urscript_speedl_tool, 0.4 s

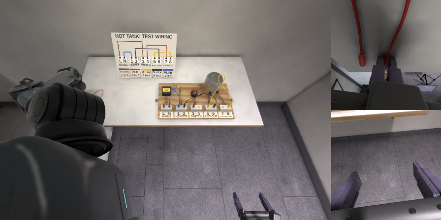R 348 709 -50, 9 65 75, 99 -14 0, 94. L -518 843 385, -16 89 -42, 94 0 -35, 10. Base. Head 71 63. Camera 1700, 0 89 45, 100 0 0

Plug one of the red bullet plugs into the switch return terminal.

speedl(in_tool([0.000, 0.000, 0.000, 0.00, 0.00, 0.00]), a=5) # right
rq_move(0) # right
speedl(in_tool([-0.026, 0.030, -0.108, 0.16, 0.31, 0.00]), a=5) # left
rq_move(255) # left
set_base([0.000, 0.000, 0.000])
set_head([0.00, 0.00])
